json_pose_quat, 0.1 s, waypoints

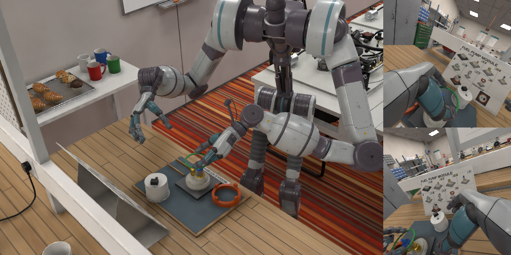R 504 -339 190, 34 69 -64, 90 -44 0, 103, tips 21 -4 153, 30 120 154, 6 119 154. L 542 -136 148, 28 -78 -57, -94 -34 1, 42, tips 22 -16 153, 22 -101 154, 9 -56 79. Camera 1674 485 1175, -72 -40 -57, -45 89 -7
{"right": {"position": [0.504, -0.339, 0.190], "rotation": [0.221, -0.769, -0.479, -0.360], "gripper": 0.103, "thumb": [0.021, -0.004, 0.153], "index": [0.030, 0.120, 0.154], "middle": [0.006, 0.119, 0.154]}, "left": {"position": [0.542, -0.136, 0.148], "rotation": [0.271, 0.727, -0.505, 0.379], "gripper": 0.042, "thumb": [0.022, -0.016, 0.153], "index": [0.022, -0.101, 0.154], "middle": [0.009, -0.056, 0.079]}}

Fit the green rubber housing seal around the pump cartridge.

{"right": {"position": [0.504, -0.338, 0.190], "rotation": [0.221, -0.769, -0.477, -0.362], "thumb": [0.022, -0.004, 0.153], "middle": [0.006, 0.120, 0.154]}, "left": {"position": [0.540, -0.138, 0.115], "rotation": [0.264, 0.738, -0.492, 0.380], "gripper": 0.026, "thumb": [0.022, -0.026, 0.152], "index": [0.023, -0.090, 0.154]}}
